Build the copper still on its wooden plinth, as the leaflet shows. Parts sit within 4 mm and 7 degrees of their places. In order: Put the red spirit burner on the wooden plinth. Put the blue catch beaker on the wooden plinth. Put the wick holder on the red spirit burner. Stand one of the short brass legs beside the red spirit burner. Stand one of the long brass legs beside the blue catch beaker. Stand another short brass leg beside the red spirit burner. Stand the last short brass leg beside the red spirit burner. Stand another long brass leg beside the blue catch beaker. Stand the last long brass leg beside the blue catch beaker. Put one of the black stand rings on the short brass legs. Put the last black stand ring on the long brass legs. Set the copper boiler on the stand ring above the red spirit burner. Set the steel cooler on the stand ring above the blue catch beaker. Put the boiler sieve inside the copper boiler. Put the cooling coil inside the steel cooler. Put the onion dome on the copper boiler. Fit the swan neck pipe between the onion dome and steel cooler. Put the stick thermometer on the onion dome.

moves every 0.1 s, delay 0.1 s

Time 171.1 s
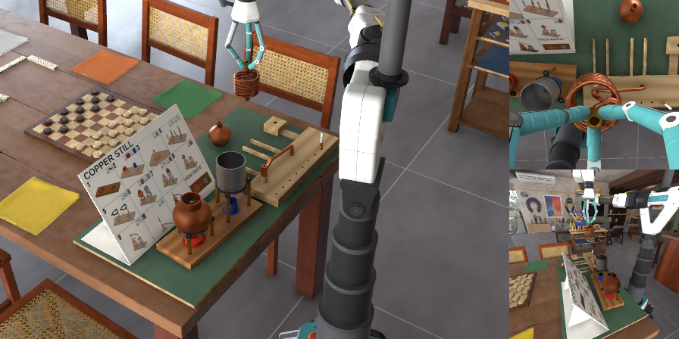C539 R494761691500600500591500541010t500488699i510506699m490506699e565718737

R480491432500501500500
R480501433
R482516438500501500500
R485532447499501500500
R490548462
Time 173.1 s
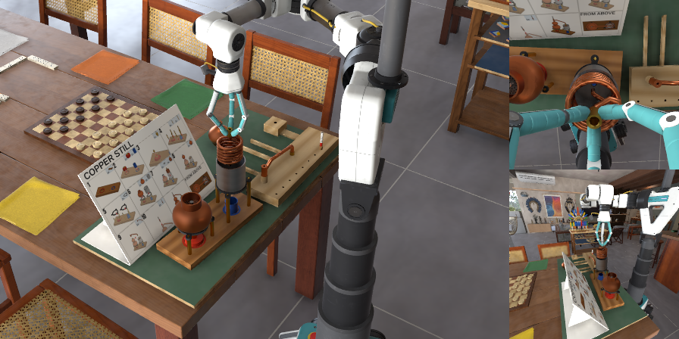C539 R483794656500600500592500539010t500488699i510506699m490505699e533726728

R502504499
R502504499
hold
hold
hold
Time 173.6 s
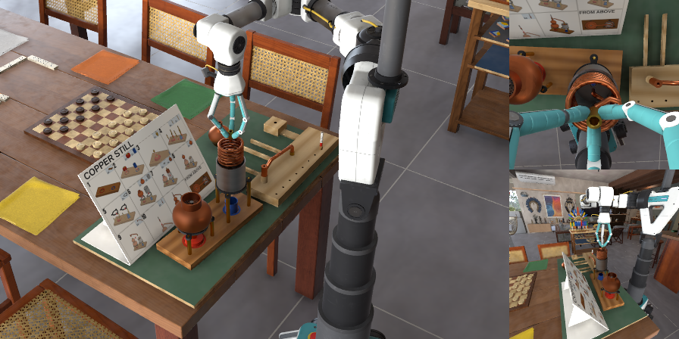C539 R483796656500600500592500539010t500488699i510506699m490505699e533727728

R500498498
hold
R500502498
R500508498
R501517498
R500525498501500499500
R501528498
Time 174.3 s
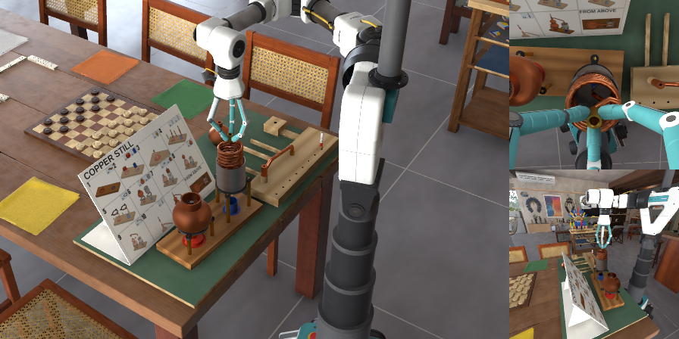C539 R483799656500600500592500539010t500488699i510506699m490505699e533728728

R500526498
R500523498
R501521499
R501520499
R501519499
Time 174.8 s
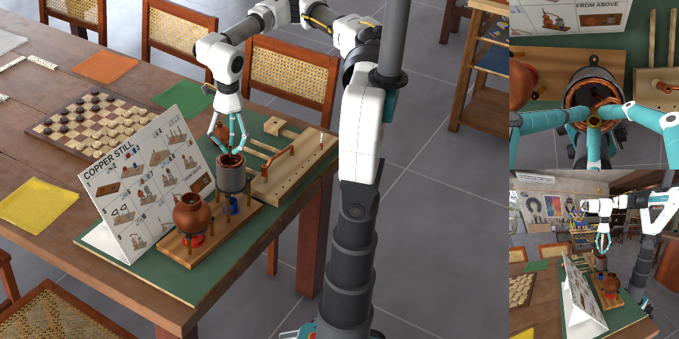C539 R483811656502600501592498539010t500488699i510506699m490505699e533733727

R500515498
R501509498t500510497i486490494
hold
hold
hold
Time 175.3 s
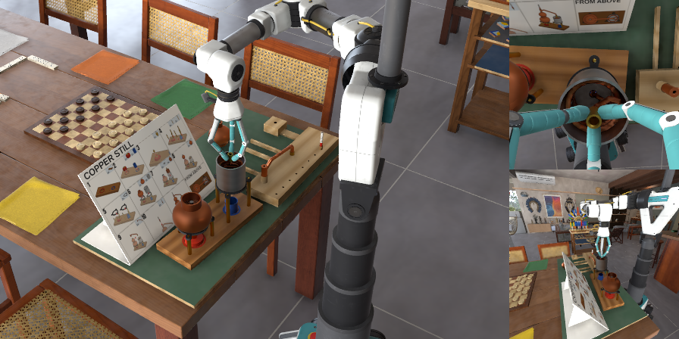C539 R483816656501600501592498539010t500488699i510505699m491505699e533736727

Rt500508497i489493495m511494495
Rt500503499i496498499m504498499
Rt500499500i501500500m499500500
Rt500499500i501501500m499500500
Rt500498500i501501500m498501500
Rt500498500i502501500m498501500
Rt500495500i505503500m494503500
Rm495503500
Rt500497500
Ri501501500m498501500
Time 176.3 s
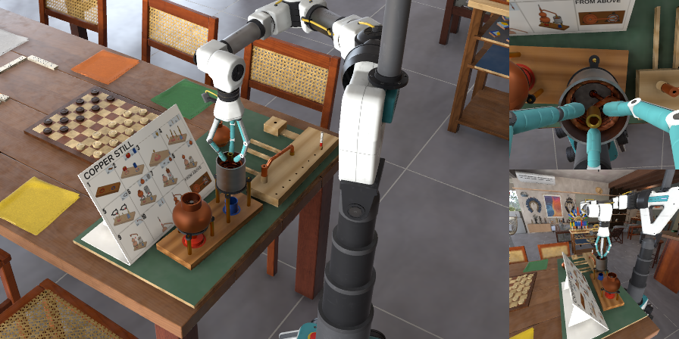C539 R483816656501600501592499539025t500481699i517509699m484509699e533736727

Rt500499500i501501500
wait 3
R501491499
R500481500
R499471508
R498468519t500497500i503502500m497502500
